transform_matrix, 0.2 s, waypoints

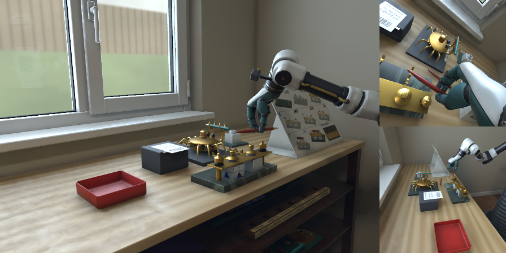R 480 -487 134, -5 4 -100, 75 -66 -6, 7, tips 15 36 125, 24 57 125, 7 57 126, -10 41 58, -22 41 53. Base. Camera 384 495 317, 32 -93 -18, -95 -32 -2
matrix: 0.660 0.749 -0.053 0.480 0.751 -0.659 0.039 -0.487 -0.006 -0.065 -0.998 0.134; gripper: 0.007; thumb: 0.015 0.036 0.125; index: 0.024 0.057 0.125; middle: 0.007 0.057 0.126; ring: -0.010 0.041 0.058; little: -0.022 0.041 0.053
base: 0.000 0.000 0.000

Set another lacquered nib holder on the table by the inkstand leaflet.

matrix: 0.768 0.640 -0.023 0.418 0.641 -0.767 0.026 -0.556 -0.001 -0.035 -0.999 0.108; gripper: 0.000; thumb: 0.016 0.045 0.122; index: 0.023 0.054 0.124; middle: 0.006 0.052 0.124; ring: -0.010 0.042 0.058
base: 0.000 0.001 0.000
